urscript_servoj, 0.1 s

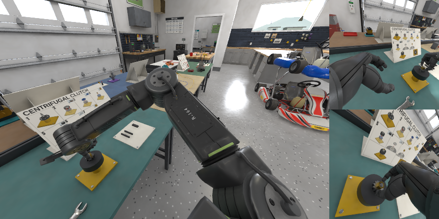R joints 113 15 -118 100 69 -67 100, 548 -6 127, 0 0 -100, 99 -12 0, 15, tips 13 20 105, 13 59 105, 5 36 62, -8 34 55, -18 33 49. L joints 63 96 -64 139 69 -33 88, 432 232 202, 19 -72 -67, -97 -26 0, 46, tips 13 -10 105, 20 -68 105, 5 -69 106, -8 -33 55, -18 -33 50. Torso joints 648. Base. Camera 120 -57 539, 63 -56 -54, -66 -75 0
servoj([1.9638, 0.2609, -2.0512, 1.7528, 1.1967, -1.1714, 1.7379]) # right
rq_move(206) # right
set_thumb([0.013, 0.020, 0.105]) # right
set_index([0.013, 0.059, 0.105]) # right
set_middle([0.005, 0.036, 0.062]) # right
set_ring([-0.008, 0.034, 0.055]) # right
set_little([-0.018, 0.033, 0.049]) # right
servoj([1.1027, 1.6809, -1.1098, 2.4279, 1.2123, -0.5706, 1.5350]) # left
rq_move(110) # left
set_thumb([0.013, -0.010, 0.105]) # left
set_index([0.020, -0.068, 0.105]) # left
set_middle([0.005, -0.069, 0.106]) # left
set_ring([-0.008, -0.033, 0.055]) # left
set_little([-0.018, -0.033, 0.050]) # left
set_torso([0.648])
set_base([0.000, 0.000, 0.0000])

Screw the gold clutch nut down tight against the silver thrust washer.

servoj([1.9731, 0.2625, -2.0427, 1.7499, 1.2108, -1.1772, 1.7253]) # right
rq_move(207) # right
set_thumb([0.012, 0.020, 0.105]) # right
set_middle([0.005, 0.036, 0.063]) # right
set_ring([-0.009, 0.034, 0.055]) # right
set_thumb([0.012, -0.010, 0.105]) # left
set_index([0.020, -0.069, 0.105]) # left
set_little([-0.017, -0.032, 0.050]) # left
set_base([0.000, 0.000, 0.0001])
